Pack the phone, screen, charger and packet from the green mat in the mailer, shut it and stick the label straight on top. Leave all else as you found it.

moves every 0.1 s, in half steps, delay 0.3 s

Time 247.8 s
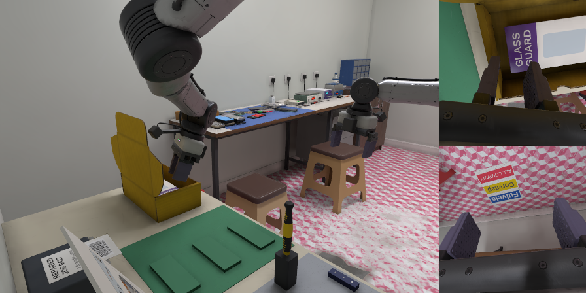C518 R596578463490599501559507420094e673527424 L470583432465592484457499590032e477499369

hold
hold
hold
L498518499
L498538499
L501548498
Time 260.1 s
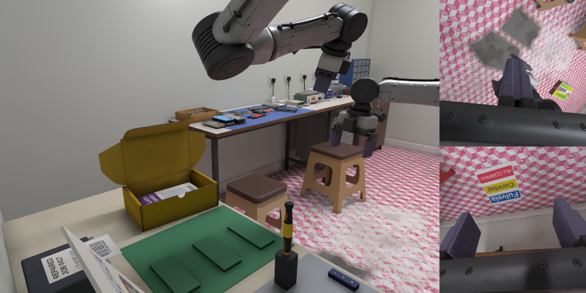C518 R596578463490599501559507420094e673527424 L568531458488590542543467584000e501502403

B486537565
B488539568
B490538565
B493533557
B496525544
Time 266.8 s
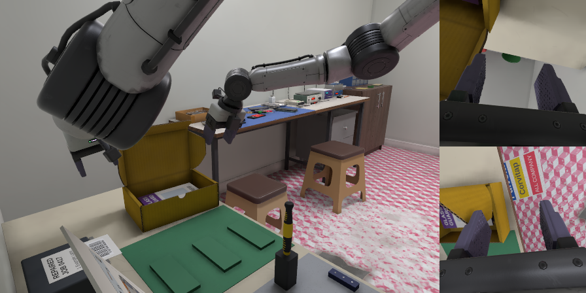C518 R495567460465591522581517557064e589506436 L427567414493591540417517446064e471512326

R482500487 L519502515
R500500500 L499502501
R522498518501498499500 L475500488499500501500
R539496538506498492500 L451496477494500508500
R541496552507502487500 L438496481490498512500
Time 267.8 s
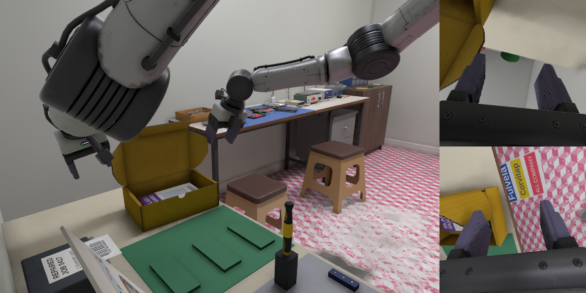C518 R497568466464591522581519555064e590506436 L421568415493591541419519445064e470511329

hold
hold
R499500501
R494500508 L494500505
R487500521 L485500517
R478498526 L484498529
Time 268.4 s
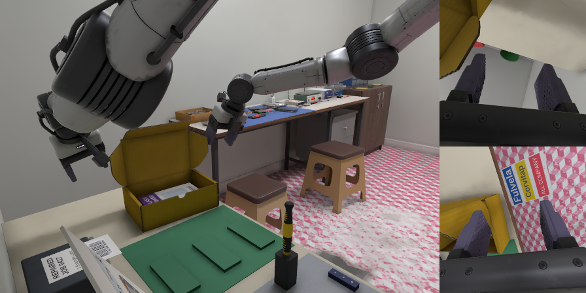C518 R496570469462590521582523552064e589506435 L418570417494590543421522443064e470509334

R470498518 L495498535
R469500499 L513500529
R472500482 L525502518
R480500473 L532502508
R482500470 L535500505
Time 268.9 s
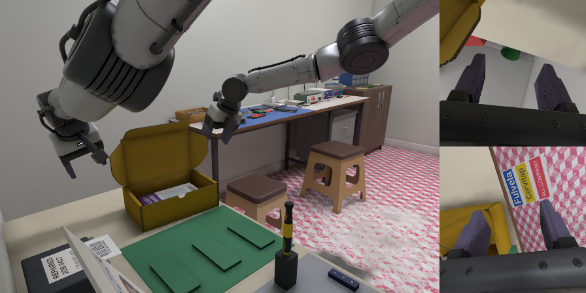C518 R492570473462590521582523552064e581502434 L416570422494590543421523443064e470505342

R484500471 L534500507
R481500474 L529500511
R481500480 L524500511
R485500487 L518500510
R489500491 L514502509
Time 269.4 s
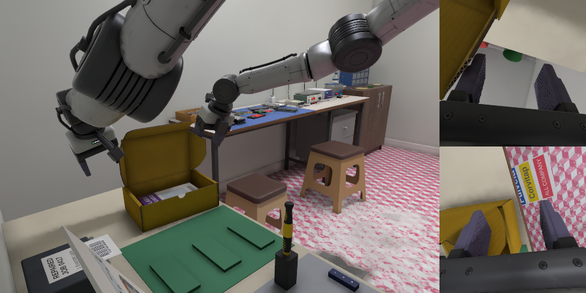C518 R486570467462590521582523552064e576501430 L424570425494590543421522443064e473509340

R490502493
hold
hold
R499504487 L513504499
R503506480 L517506492e499508482
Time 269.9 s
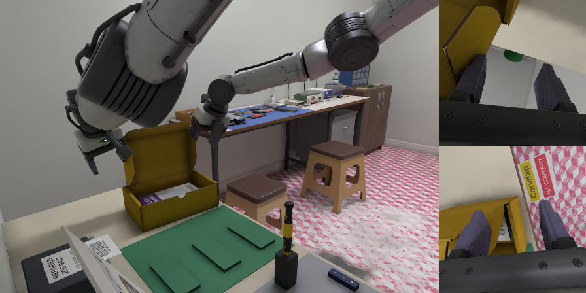C518 R484570465462590522582522552062e573500427 L427570426494590543421522442063e474510339

R509508472e521514508 L522508485
R512510466e524516508 L525512479
R515516461e525522504 L529516475
R518520458 L532520470
R518526455 L533526468
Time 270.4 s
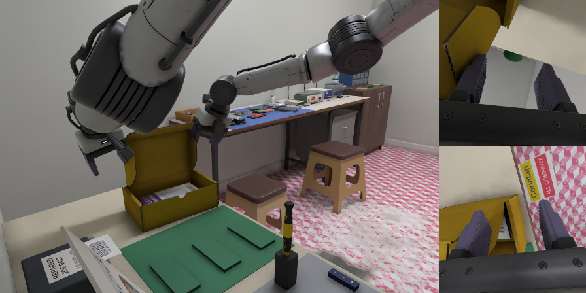C518 R485570463462590522582523552062e577503429 L428570424493590543421522442063e474512336

R518530455 L533532468
R517536457 L532538473
R515538461 L530542474
R511540465 L527542480
R506538472 L522540485
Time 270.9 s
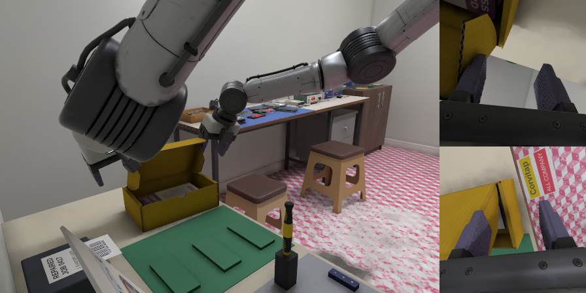C518 R491574455461590522583523552062e585509429 L434574416493590544421522442062e475517325

R503534477 L517536492
R500528483 L514530495
R499520487 L510522499
R497514491 L508516500
R496508493
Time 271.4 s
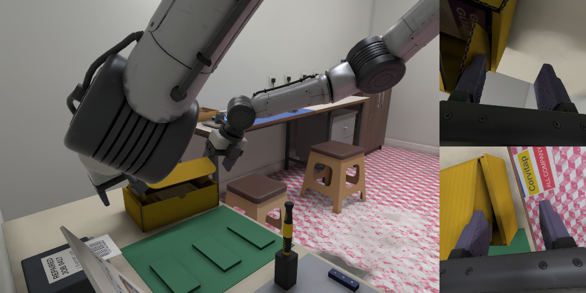C518 R494584449461590522582523552062e588514426 L438583410494590543421522443063e478520321

hold
hold
R501498499503490494500 L489496494
R507498499506482489500 L476484484
R507506502505484490500 L468460478500502500500
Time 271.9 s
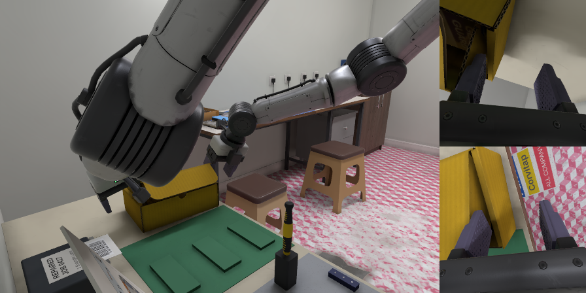C518 R495587448461590522582523552063e587514424 L439587409494590543421522443063e479521321

R504514502503492494500 L472438479499510499514
R503518500 L485422487495534494500
R500514500501498499500 L500416497489558491500
R503514500 L513424505488570490500
R503514500 L521438508486574488500
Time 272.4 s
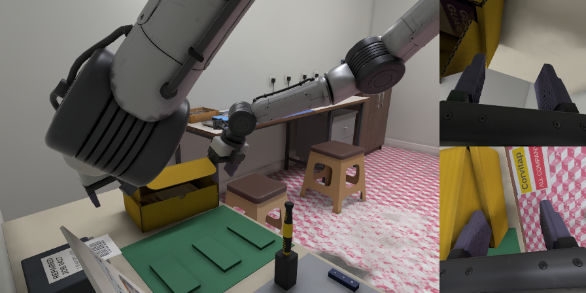C518 R496588448464591520578517561064e587513425 L434579406496590543420523445064e475518317

L535460522483576488500
L546476537482576492500
L555488544482576498500
L554492545482576501500
L554492545480576502500
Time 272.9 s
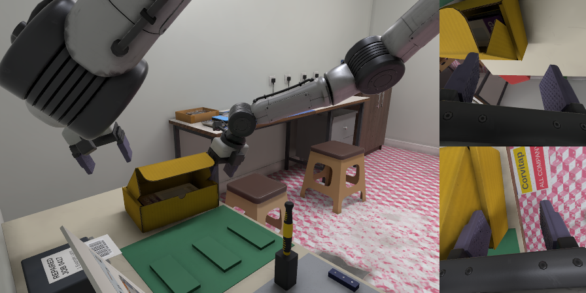C518 R496588448464591519577518562064e587513425 L438562407525593526404527497078e466507325

L552490547482574504500
L550494544482572504500
L547500541484568504500
L537514525489550503500
L525528506493528501500
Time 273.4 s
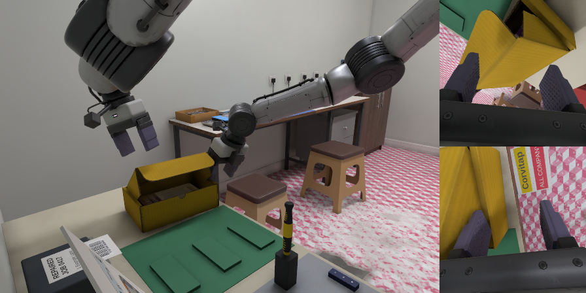C518 R496588448463591519577518562064e586514425 L452559419530595489422531555078e470499351

L510524496496510501500
hold
hold
L501500499
L501500499
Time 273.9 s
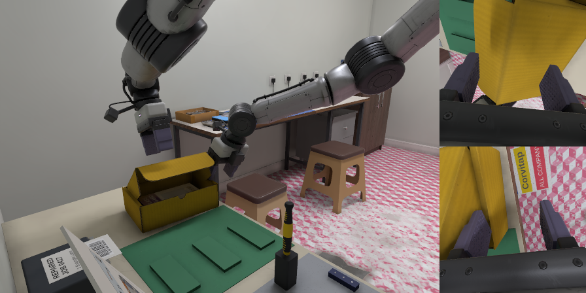C518 R496588448463591519577518562064e586514425 L461563425521593470447536577078e479495366

L502504496501500501493
L506524489508500506500
L513546479515500510485
L513546476521500513500
L509530486525500518477
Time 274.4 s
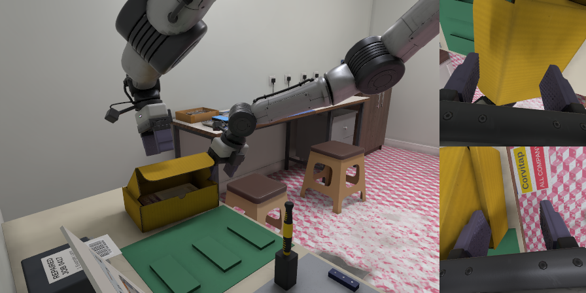C518 R496588448463591519577518562064e586514425 L461563425520594471447535577078e479496365

L503522492533500524500
L502524496540500528487e478530416
L500524497544500530500
L497522503546500531497
L496520504542500529500
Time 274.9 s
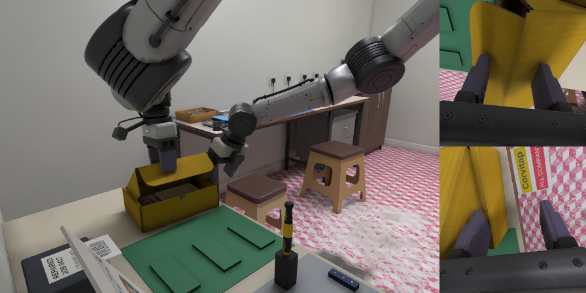C518 R496588448463591519577518562064e587514425 L463572421503600495443506582051e474506347

L496518504537500528500
L496512504531500521500
L497510503522500515500
L496506504512500510500
L497504503505500506500
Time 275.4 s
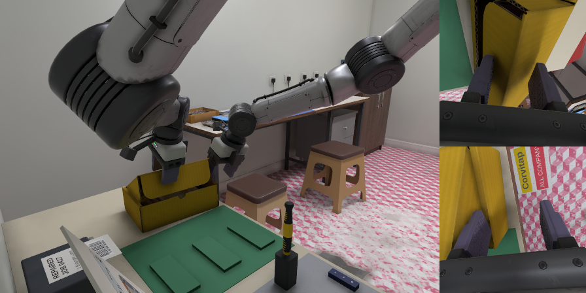C518 R496588448463591519577518561064e586514425 L463577422479593531448463577046e472513330

L497508500508498506500
L499516499512498510500
L502520496514500512500
L502520496514500512500
L502520496514500509500
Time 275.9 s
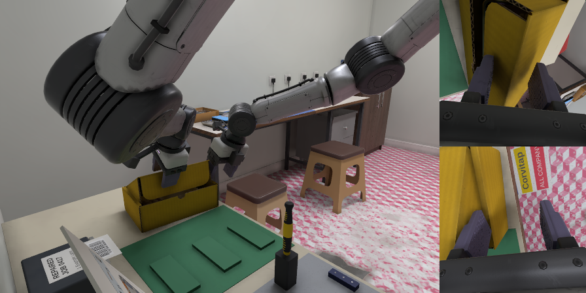C518 R496588448463591519577518561064e587514425 L463578422473587541450451572046e474515325

L502520496511500509517
L507520487496498498500
L510520482482498487500
L510522482481500485500
L509526483486500491500
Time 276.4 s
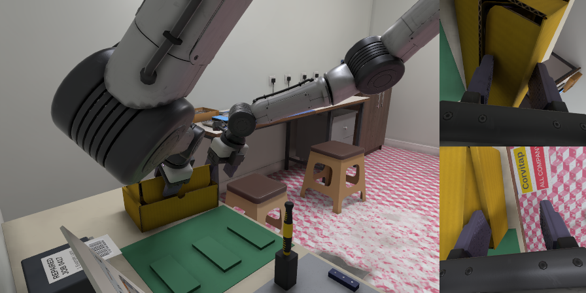C518 R496588448463591519577518561064e586514425 L464582421466580550455440566047e477519320

L510530485489500494500
L507530487489500491500
L506528492490500493500
L504526493493498496500
L503520494
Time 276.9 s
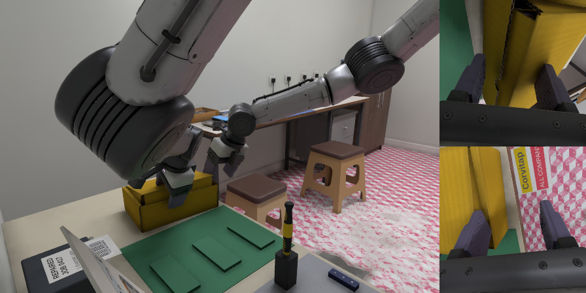C518 R496588448463591519577518562064e586514425 L466588417474588539450453573064e477518322

L502514496
hold
hold
R506496500 L502484496
R506476500 L500460497
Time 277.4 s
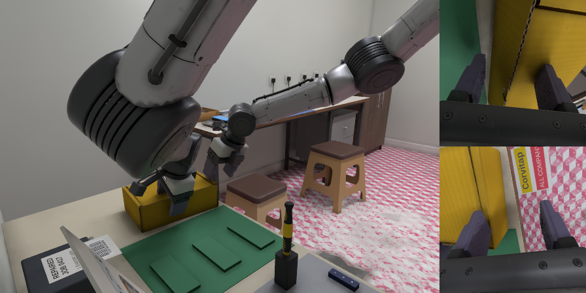C518 R496588448463591519577518562064e586514425 L466592416476590535449457574064e478519325

R500442500501502499500e520490530 L499426501499502499500
R497418506e523484539 L494404508
R497426508501502499500e517484533 L493412510500502500500
R498450504e509488521 L496440507
R501476501500502500500e504494510 L499470501500502500500
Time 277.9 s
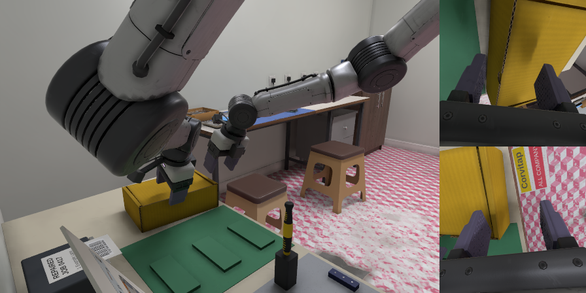C518 R496580448465591520578517561064e589513428 L467582416476591535449458575064e475517322

hold
hold
hold
hold
hold
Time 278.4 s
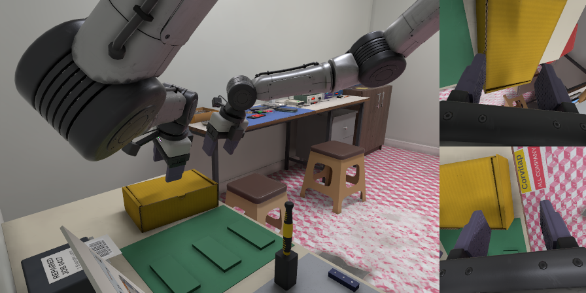C518 R496571449465591521578516560064e592511433 L466571417477591535450458575064e470513321

B500496497
B501486489
B503471478
B504456468
B505446460
B507441456
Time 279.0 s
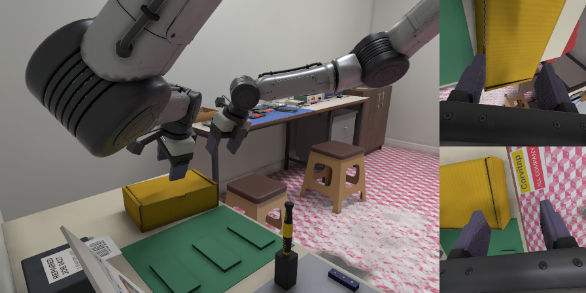C518 R500571452465591522579516558064e594511434 L469571421477591536451458577064e472513324

B510441455
B511446459
B510455465
B508467475
B505482486
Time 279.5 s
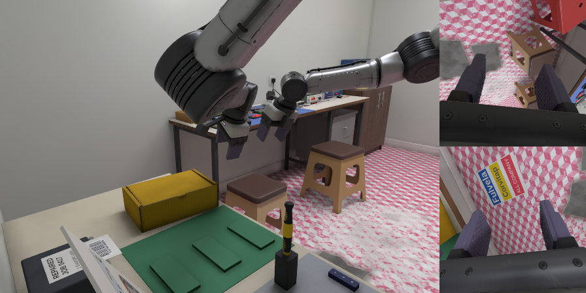C518 R542571484469591527587516546064e629511450 L507571458483591539463458583064e492513358

hold
hold
hold
R502500501
hold
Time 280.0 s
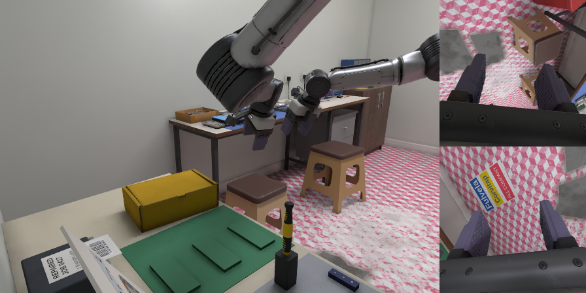C518 R560571496471591529590516540064e649511458 L523571472485591540469458585064e505513378

hold
hold
L489502483494506498494
L476504463485512497500
L456506433473522497500
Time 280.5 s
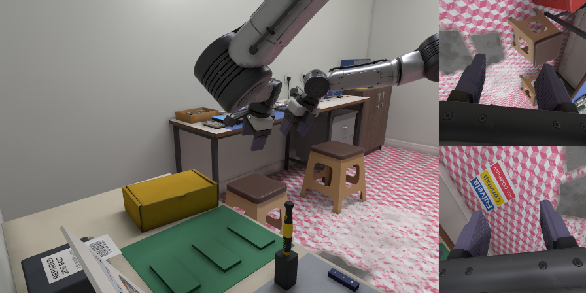C518 R559571495471591529590516540064e649511457 L523571471486591540469458585064e505513377

L443508408466530494500
L433510391459536493500
L428512383457538493500
L425510381454540496500
L423510380452540500500
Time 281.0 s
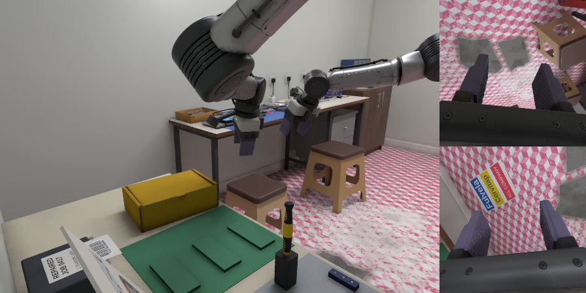C518 R559571495471591529590516540064e649511457 L513572456494597522484477596058e497507371

L420508381453538505500
L420508381454538508500
L420508381455540511500
L418506381455540514500
L416504383457538518500
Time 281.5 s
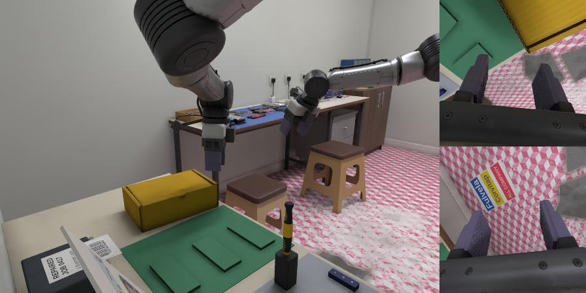C518 R559571495471591529590516540064e649511457 L493575425494598484518517597058e486496360

L416504383458538520500
L417504386460538524500
L418504389464538526500
L422504394465538527500
L426502401467534524500
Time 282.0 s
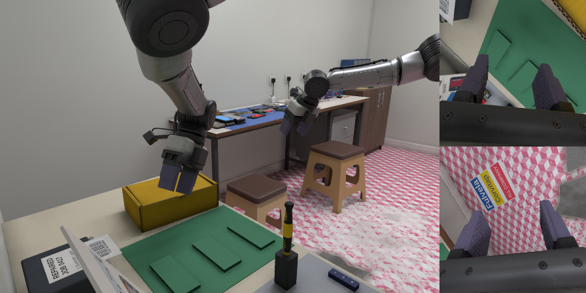C518 R559571495471591529590516540064e649511457 L471576395469583454543556571058e481489352

L445500428475526520500
L464500453484518513500
L483500479
hold
hold
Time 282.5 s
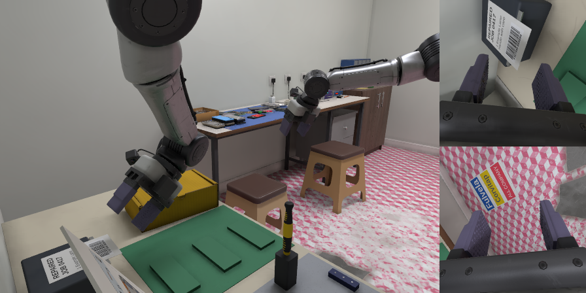C518 R559571495471591529590516540064e649511457 L453577371439560448545580539058e480486344

L502500501500500500500
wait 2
L498502499
hold
L499502497
hold
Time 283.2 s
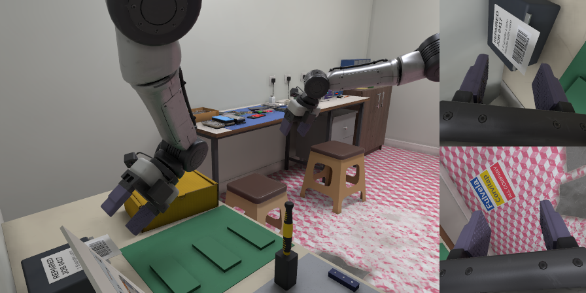C518 R559571495471591529590516540064e649511457 L451577369437558448545582536058e480486343

hold
hold
L493514493
L485528486500502500500
L479532481
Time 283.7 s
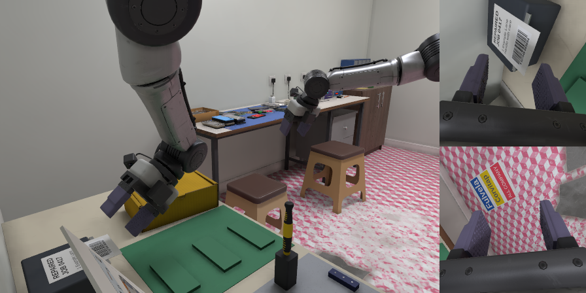C518 R559571495471591529590516540064e649511457 L451577369437558448545582536058e480486343

L477528480
L478518483
L481510485
L489504491
L496500495
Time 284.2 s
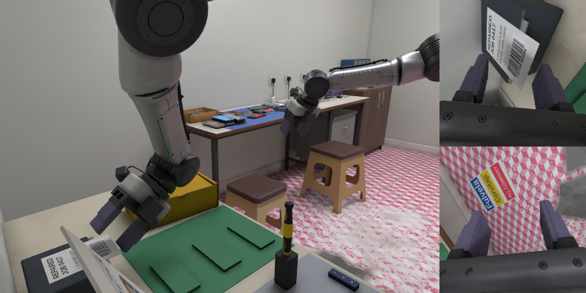C518 R559571495471591529590516540064e649511457 L446584365437557448545582536058e481489343

hold
L500500500500500500460
L500500500500500500460
L500500500500500500460
L500500500500500500460
L500500500500500500460
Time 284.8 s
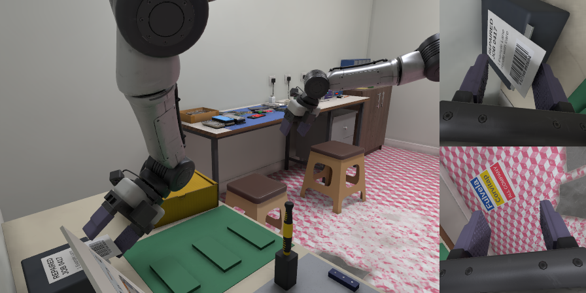C518 R559571495471591529590516540064e649511457 L444584363436558448545582536058e482489343

L500500500500500500464
hold
hold
hold
hold
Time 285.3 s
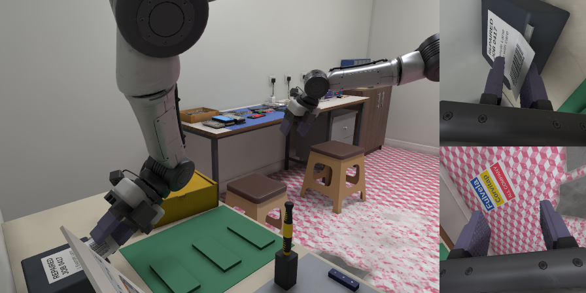C518 R559571495471591529590516540064e649511457 L444584363437558448545582536018e482489343

hold
hold
L500486500
L502470501
L505458503
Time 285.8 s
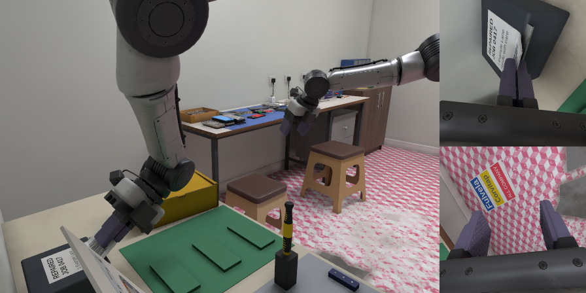C518 R559571495471591529590516540064e649511457 L444585363436558448545582536000e482489343

L509452508
L513442513
L521438523
L530448553
L538466585500502500500
